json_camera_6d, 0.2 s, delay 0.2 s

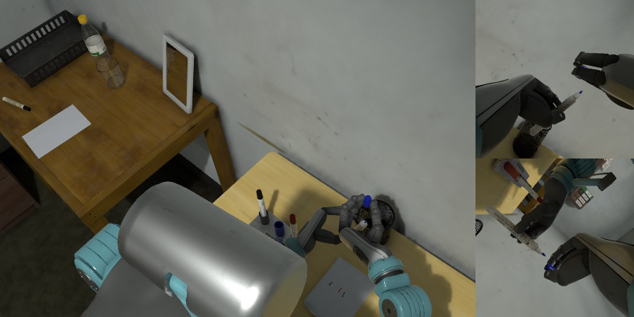R 268 96 955, 34 -80 50, -93 -21 30, 9, tips 16 34 124, 22 58 125, 4 58 126. L 269 154 1027, 99 7 -10, -10 94 -33, 11, tips 15 -33 124, 21 -59 125, 4 -59 125. Base. Camera 1836, -16 -61 -78
{"right": {"position": [0.268, 0.096, 0.955], "rotation": [0.132, 0.566, 0.814, -0.931, -0.210, 0.297], "gripper": 0.009, "thumb": [0.016, 0.034, 0.124], "index": [0.022, 0.058, 0.125], "middle": [0.004, 0.058, 0.126]}, "left": {"position": [0.269, 0.154, 1.027], "rotation": [-0.076, -0.334, -0.939, -0.098, 0.940, -0.327], "gripper": 0.011, "thumb": [0.015, -0.033, 0.124], "index": [0.021, -0.059, 0.125], "middle": [0.004, -0.059, 0.125]}, "base": [0.000, 0.000, 0.000]}

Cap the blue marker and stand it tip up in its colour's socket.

{"right": {"position": [0.268, 0.096, 0.955], "rotation": [0.132, 0.568, 0.812, -0.931, -0.210, 0.299], "gripper": 0.000, "thumb": [0.018, 0.050, 0.119], "index": [0.021, 0.047, 0.121], "middle": [0.005, 0.052, 0.123]}, "left": {"position": [0.282, 0.138, 1.028], "rotation": [-0.216, -0.547, -0.809, -0.086, 0.836, -0.542], "gripper": 0.000, "thumb": [0.014, -0.047, 0.120], "index": [0.020, -0.053, 0.123], "middle": [0.004, -0.054, 0.123]}, "base": [0.000, 0.000, 0.000]}
